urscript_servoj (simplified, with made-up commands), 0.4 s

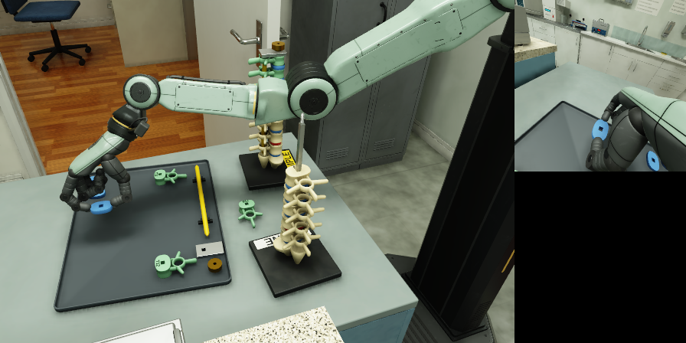R joints 16 51 46 26 -64 -10, 865 -103 98, 2 34 -94, 100 -7 0, 22, tips 23 28 128, 22 85 130, 8 53 78, -14 51 70. Torso joints 594. Base. Camera 766 610 686, -26 -75 -60, -95 32 0
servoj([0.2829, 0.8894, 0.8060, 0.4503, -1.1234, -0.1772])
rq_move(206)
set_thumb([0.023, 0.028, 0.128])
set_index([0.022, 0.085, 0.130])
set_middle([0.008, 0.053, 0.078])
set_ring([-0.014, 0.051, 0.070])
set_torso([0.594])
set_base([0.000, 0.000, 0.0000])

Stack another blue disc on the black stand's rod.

servoj([0.2831, 0.8912, 0.7898, 0.4536, -1.1124, -0.1841])
rq_move(240)
set_thumb([0.023, 0.030, 0.127])
set_index([0.023, 0.081, 0.129])
set_middle([0.008, 0.054, 0.078])
set_torso([0.639])
set_base([0.000, 0.000, -0.0005])
